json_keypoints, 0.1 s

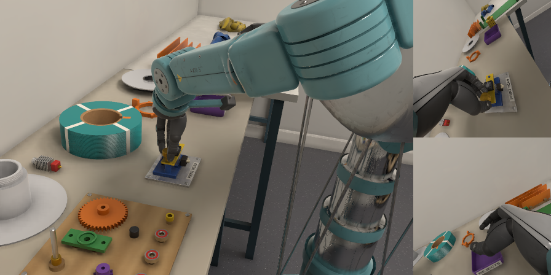R 241 -380 187, 67 63 -39, 68 -74 -2, 22, tips 15 21 124, 15 73 125, 6 44 74. L 439 20 65, 0 1 -100, -23 97 1, 18, tips 14 -31 124, 21 -64 125, 4 -63 125. Base. Camera 443 686 450, -10 -88 -46, -99 7 9
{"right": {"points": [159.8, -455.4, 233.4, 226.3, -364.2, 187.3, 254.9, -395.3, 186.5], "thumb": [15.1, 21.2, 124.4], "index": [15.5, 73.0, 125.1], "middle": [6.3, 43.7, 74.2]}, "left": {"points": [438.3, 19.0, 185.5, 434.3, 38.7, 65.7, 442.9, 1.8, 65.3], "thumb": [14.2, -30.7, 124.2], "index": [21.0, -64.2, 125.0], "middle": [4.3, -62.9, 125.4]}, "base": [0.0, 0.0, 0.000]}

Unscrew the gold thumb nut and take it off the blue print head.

{"right": {"points": [159.9, -455.2, 233.4, 226.3, -364.0, 187.4, 255.0, -395.3, 186.5], "thumb": [15.3, 20.9, 124.4], "index": [15.7, 73.0, 124.9], "middle": [6.2, 43.7, 74.9]}, "left": {"points": [437.3, 18.1, 186.5, 431.6, 28.5, 66.5, 442.9, 8.2, 66.5], "thumb": [16.6, -48.6, 118.5], "index": [20.2, -52.8, 121.4], "middle": [4.7, -57.0, 123.4]}, "base": [-0.2, 0.0, 0.000]}
